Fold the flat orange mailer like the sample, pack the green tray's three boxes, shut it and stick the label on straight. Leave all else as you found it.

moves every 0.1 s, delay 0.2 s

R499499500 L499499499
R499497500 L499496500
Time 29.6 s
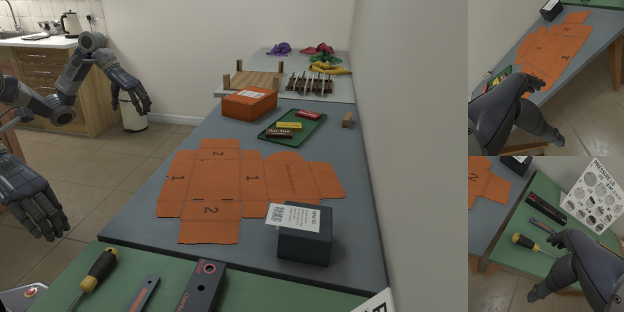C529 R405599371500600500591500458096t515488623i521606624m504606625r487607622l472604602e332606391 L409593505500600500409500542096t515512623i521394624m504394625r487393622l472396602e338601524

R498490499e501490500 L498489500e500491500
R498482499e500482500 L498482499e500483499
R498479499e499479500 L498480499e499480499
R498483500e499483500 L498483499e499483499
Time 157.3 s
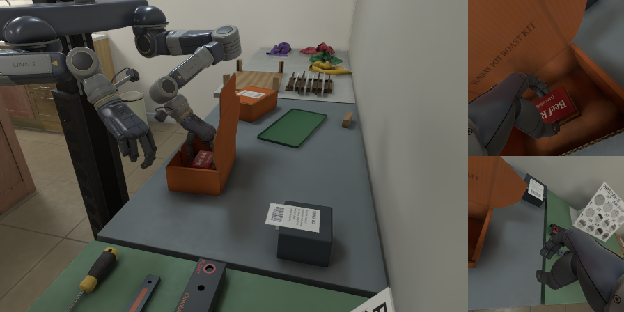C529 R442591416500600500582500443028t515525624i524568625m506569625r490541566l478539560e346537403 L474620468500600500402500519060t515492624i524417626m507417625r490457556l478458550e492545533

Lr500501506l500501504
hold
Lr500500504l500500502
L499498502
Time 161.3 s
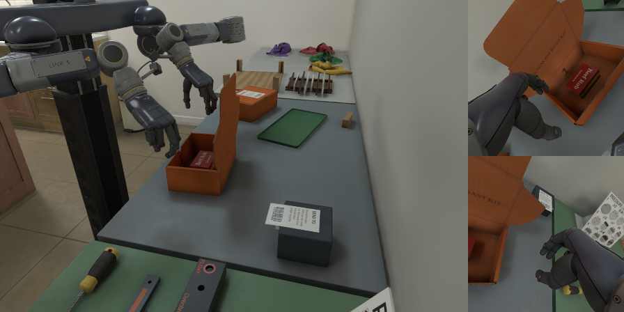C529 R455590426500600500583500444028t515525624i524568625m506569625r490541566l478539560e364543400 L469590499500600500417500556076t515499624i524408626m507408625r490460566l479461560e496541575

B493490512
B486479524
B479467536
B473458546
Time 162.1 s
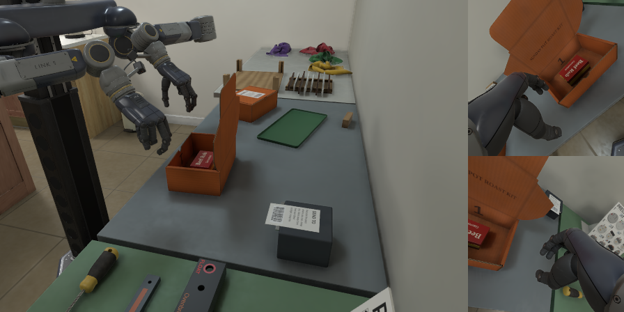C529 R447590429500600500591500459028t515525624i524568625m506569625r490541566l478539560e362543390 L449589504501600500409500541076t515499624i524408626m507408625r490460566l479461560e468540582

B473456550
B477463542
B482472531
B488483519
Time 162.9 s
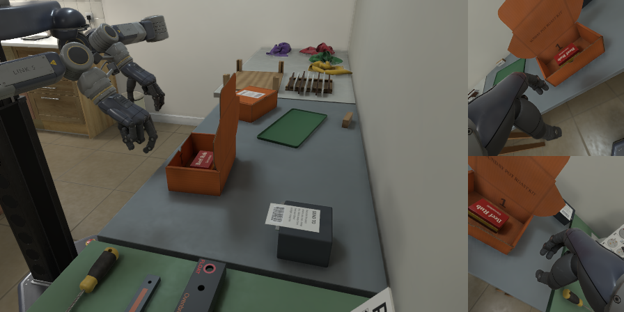C529 R438590431500600500598500479028t515525624i524568625m506569625r490541566l478539560e365543374 L424590504500600501402500521076t515499624i524408626m507408625r490460566l479461560e421541586

hold
hold
hold
hold
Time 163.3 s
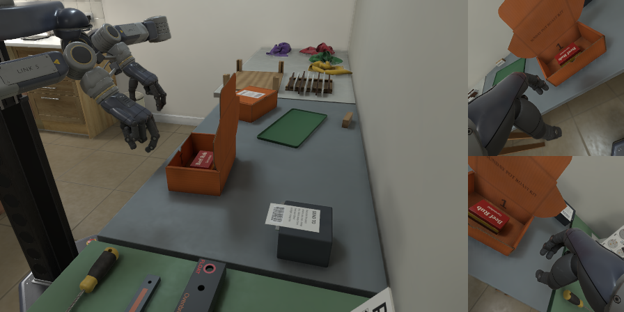C529 R439590432500600500598500479028t515525624i524568625m506569625r490541566l478539560e365543375 L425590505500600500402500521076t515499624i524408626m507408625r490460566l479461560e422540586

hold
hold
R509494499 L517495501t500495500i500503500m500505500
R520490497 L535490501t500488500i500510500m500512500
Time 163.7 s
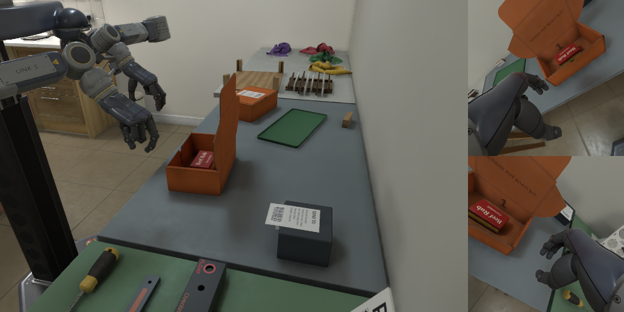C529 R439590432500600500598500479028t515525624i524568625m506569625r490541566l478539560e364543374 L425590505500600501402500521076t515499624i524408626m507408625r490460566l479461560e422540585

R524489497 L543489501i500510500m500512500e493499511
R525489498500499500500 L543489501t500489500i500510500m500512500
R524488497 L542488501t500490500i500511500m500512500
R523488497e514494508 L542488501499499499500t500490500i500511500m500511500
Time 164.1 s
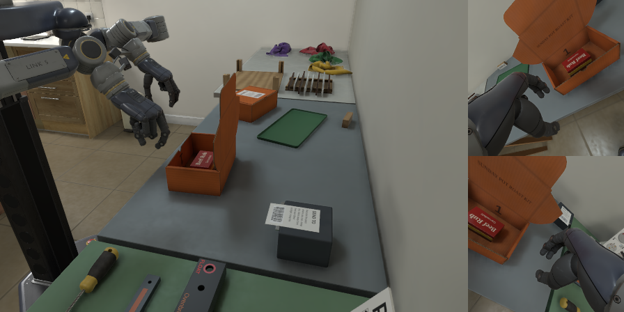C529 R448586431500600500598500479028t515525624i524568625m506569625r490541566l478539560e368542376 L440586505500600501402500521056t515489624i524417626m507419625r490460566l479461560e420541589

R523488497e514492509 L542488501t500491500i500511500m500505500
R523488497 L541489501t500497500m500503500
R523489497 L541489501t500497500e505497491
R524488497 L542489501t500498499i500503499m500503499e506494489
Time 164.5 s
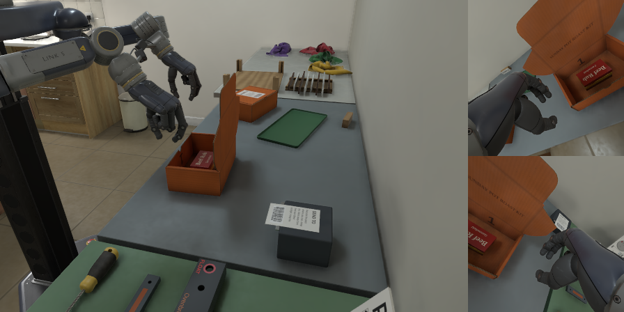C529 R459581429500600500598500480028t515525624i524568625m506569625r490541566l478539560e375539380 L459581506500600500402500520033t515478625i524430626m506430625r490460566l479461560e420541589

R524488497 L542488501t501491498i499504498m500505498r500500498l500499498
R523489497500499499500 L541488501500499499500t500498500i500499500m499500500r499500500l500499500
R522490497 L541489500m500498501
R522490496 L540490499m500497501r500500501l500500501e509498481
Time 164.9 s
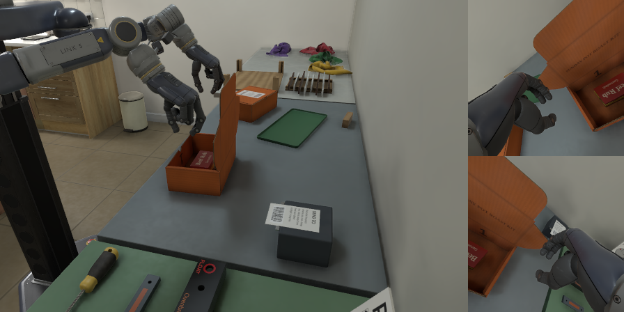C529 R470576428500600500598500480028t515525624i524568625m506569625r490541566l478539560e381538385 L479576507500600500402500520024t515473623i523434624m506434624r490460565l479461559e422539585

R525493496 L536494498e509499480
R526497496 L530497497t500501500e508500481
R520499497 L522499497
R511499498 L513499497
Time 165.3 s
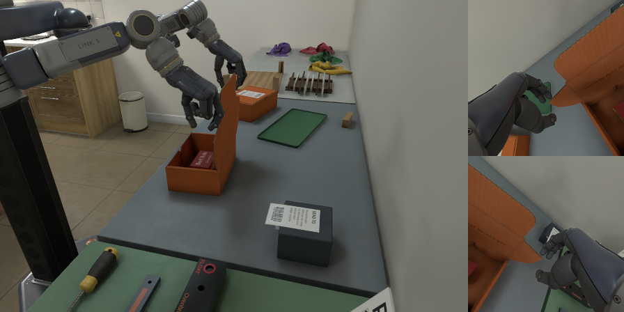C529 R481573427500600500598500481028t515525624i524568625m506569625r490541566l478539560e387537390 L496573506500600500402500520028t515474624i524431626m506431625r490460566l479460559e426539577

R504499499 L505499499
R500499500
R498499500500500500500
hold
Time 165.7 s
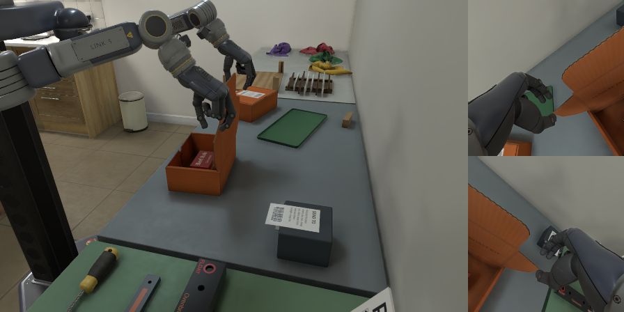C529 R486573426500600500598500481028t515525624i524568625m506569625r490541566l478539560e391538394 L502573505500600500402500519029t515475624i524431626m506431625r490460566l479460559e428539572

hold
hold
R499499500 L498499499
R499499500 L498499498
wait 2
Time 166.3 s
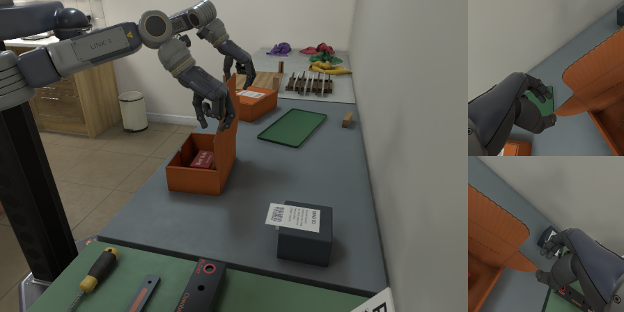C529 R486573426500600500598500481028t515525624i524568625m506569625r490541566l478539560e391538394 L502573505500600500402500519029t515475624i524431626m506431625r490460566l479460559e428539572

hold
R499512500 L499511501
R499523500e501509499 L499523501499500501500
R499526500 L499526500
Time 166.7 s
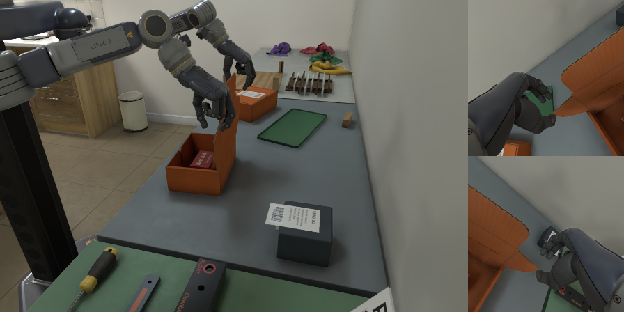C529 R486573426500600500598500481028t515525624i524568625m506569625r490541566l478539560e391538394 L502573505501600500402501519029t515475624i524431626m506431625r490460566l479460559e428539572

R499522501 L499522500
R498513501 L498513500
R498504501
L498499500
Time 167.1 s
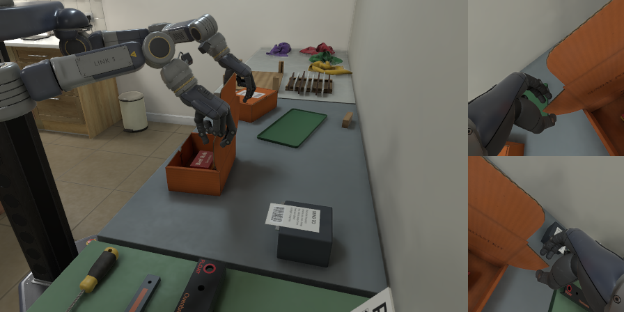C529 R486584426500600500598500481028t515525624i524568625m506569625r490541566l478539560e391542393 L502584505499600500402499519029t515475624i524431626m506431625r490460566l479460559e429545573

Le500496499
hold
hold
Rt500505500i500496500m500496500 Lt500496500i500505500m500504500
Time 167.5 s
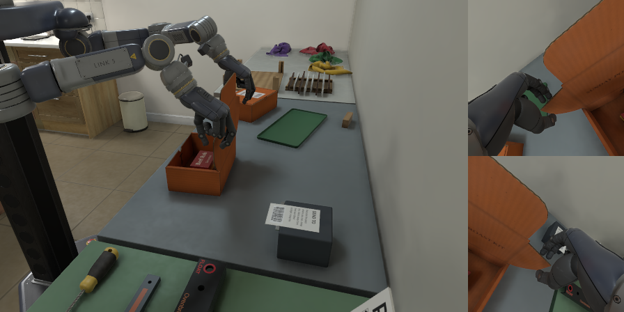C529 R486585426500600500598500481028t515525624i524568625m506569625r490541566l478539560e391543393 L501584505500600500402500519029t515475624i524431626m506431625r490460566l479460559e428545573

Rt500506500i500495500m500495500 Lt500495500i500506500m500505500
Ri500495500m500495500 Li500506500m500505500
Rt500505500i500495500m500495500 Lt500496500i500506500m500505500
Rt500505500i500495500m500495500 Lt500496500i500506500m500505500
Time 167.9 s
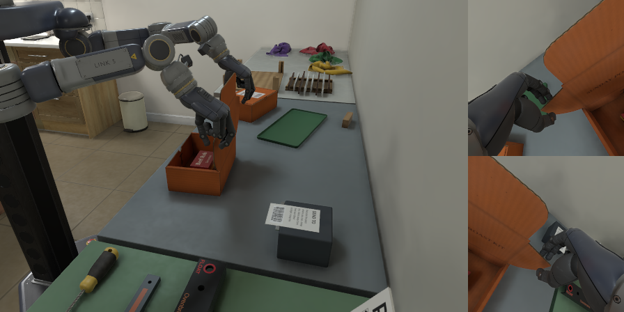C529 R486585426500600500598500481020t515529625i524565626m506565625r490541566l478539560e391543393 L501585505500600499402500519021t515471624i524436626m506435625r490460566l479460559e428544573

Ri500495500m500495500 Li500506500m500505500
Rt500505500i500494500m500495500 Lt500496500i500507500m500505500
Rt500505500i500494500m500495500 Lt500496500i500507500m500505500
Rt500505500i500494500m500494500 Lt500496500i500506499m500505500
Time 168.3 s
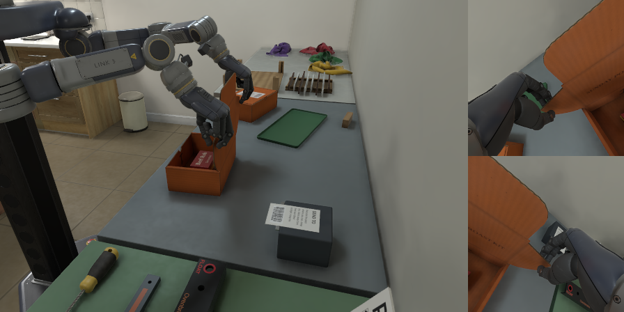C529 R486585426500600500598500481010t515535625i524559626m506559625r490541566l478539560e391543393 L501585505500600499402500519011t515467624i524442626m506441625r490460566l479460559e428544573

Rt500505500i500494500m500494500 Lt500496500m500505500
Rt500502500i500497500m500497500 Lt500495500m500505500
Rt501513495i498494497m499495497r500500499l501500499 Lt500494498i499504499m500502499
Rt503526488i497488494m499490493r500500497l501500497 Lt502482493i497511496m499507495r500500497l500500498
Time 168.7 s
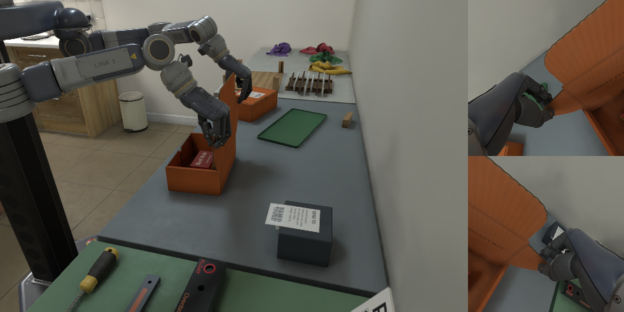C529 R486584426500600500598500481000t515538625i524553626m507554626r490541566l478539560e391543393 L501585505500600499402500519002t515464625i524448626m506447625r490460566l479460559e428544573

Rt505534482i496484492m499486491 Lt503471486i495516493m499512492
Rt505532483i496484492m499486491r500500497 Lt504470484i494517491m499513491r500500497l501500497
Ri494484492m500485491r500500497l500500498 Lt504469484i494518491m498514492r500500497
Rl501500498 Li494518492r500500497l501499498
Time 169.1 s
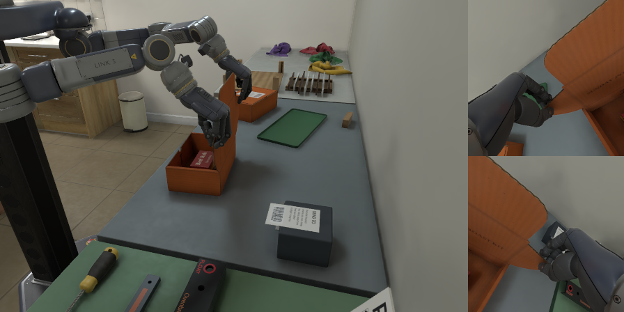C529 R486585426500600500598500481000t515540624i527552625m503553625r490540563l479539557e391543393 L502585505500600499402500519000t515461624i524449626m508448624r490460564l478460558e428544573

Rr500500497l501501498 Li493516493r500500497l500500498
Ri494483492r500500497l500501498 Li493517492r500500497l500500498
R498499500500501500500 L498499500500498500500
R494499501501509503500t504532484r500501497l500500498 L494500501501490503500m498513493r500499497l500499498
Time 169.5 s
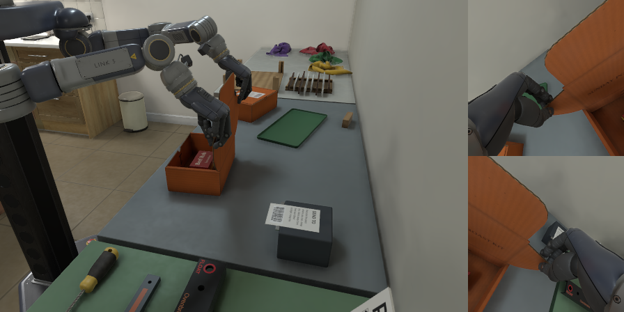C529 R486585426500600500598500481000t515541624i524552625m503553625r490540560l479540555e391543393 L502585505500600499402500519000t515461624i526450626m507449624r490460561l479460555e428544573

R490499503502519507500 L489500501501482507500
R489500504503523508500l500501498 L488500501500478508500
R489500505504523506500 L488500500499477507500t505468484r499499498l500499498
R490500506505523505500t505532483m502484491r499501499e508494512 L488500499498476507500
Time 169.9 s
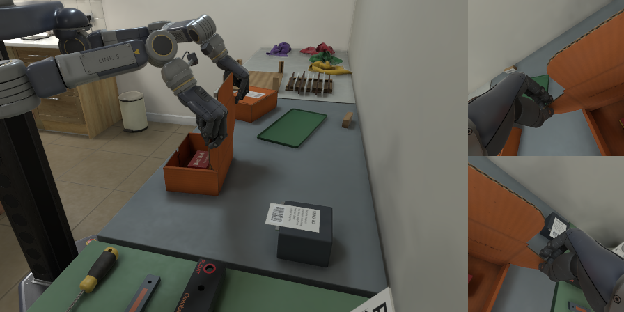C529 R483585426494600503593507463000t514540624i525551625m503553625r490541557l479540553e393541395 L499585505493600499400493500000t514462624i526451625m503449624r491459558l479459553e429543571

R490501507506524505500e509494513 L488501498497476507500e502496486
R490501508507524504500 L488501497495477506500t507467484m502514492r500498499
R490501509507523502500 L487501495494477505500
R490502510509523501500 L487502494492477505500
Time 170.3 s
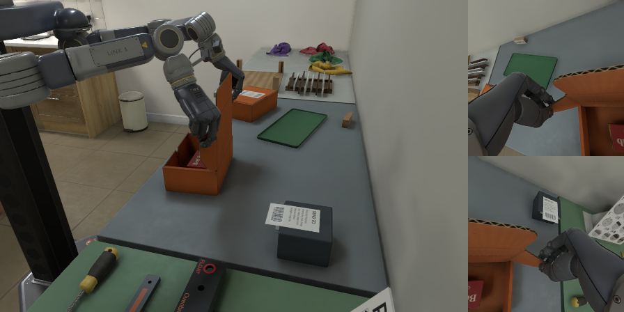C529 R479585428489599513573517434000t514540624i525551625m504553625r490542556l478541552e396539399 L494585505485599492408483465000t513462624i525451625m503449624r490458556l478458551e431541565

R490503511510523501500 L487503493491478505500i493517492m500512494
R491504511511522501500t505533483m500485492r500501499 L487504492490478505500e501505497
R492504511511522500500 L487504492489478504500
R492505511512522498500m500487494 L488505493488478503500
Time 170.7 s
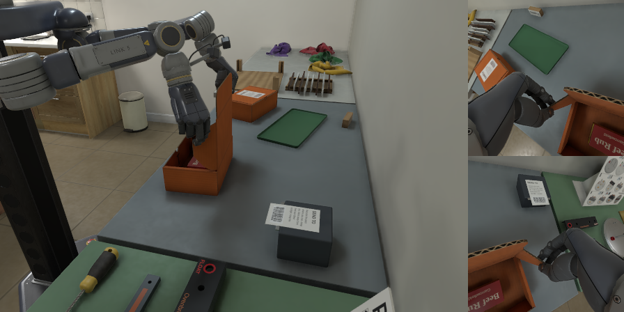C529 R475585432495596528546527415000t514539624i525551625m505552624r490542556l478541551e397540401 L489585503485596475426473439000t514463624i524451625m503449624r490457556l478458551e431542563

R493505513513521496500i494483491m498488494e494509492 L489506494487479501500
R493506514513520494500 L490506493486480500500
R493506514514519494500 L490506493485480500500e498514511
R492507515515519493500 L489507493484480500500
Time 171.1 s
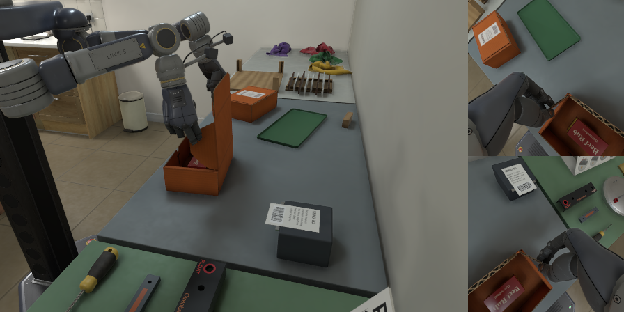C529 R472586436512590542518540410000t515538624i525551625m509554625r490543556l478541551e396542399 L484586499495590456449460424000t515465625i523450626m502450623r490457556l478458551e431546565

R491508515515518491500 L487509492483481498500t504463482
R488512514513514489500i494484493 L484512494484485495500
R485515512510510487500e481521482 L482516496486490493500
R484517510506504488500t506538481i494485493 L482518499490496492500
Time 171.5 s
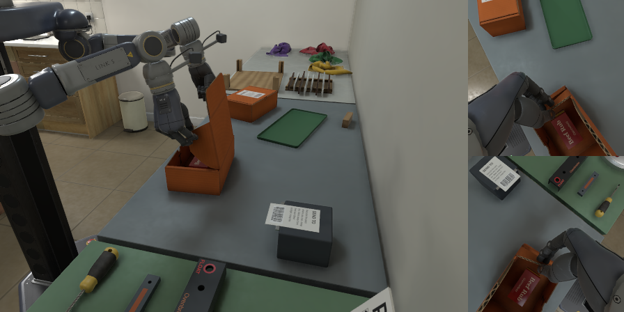C529 R470588441535579550498554416002t514535625i525551625m510555624r490543556l478541551e392549394 L480588496515579440470446421003t515468625i523450626m502450624r490457556l478458551e430552570

R484519508502499489500 L483519500494500491500
R486520506499496491500 L485521501497503492500
R487520505498495493500 L487522502499505494500
R489521505498494495500t509539481i492485492m495484492 L488522502500505495500e491512512
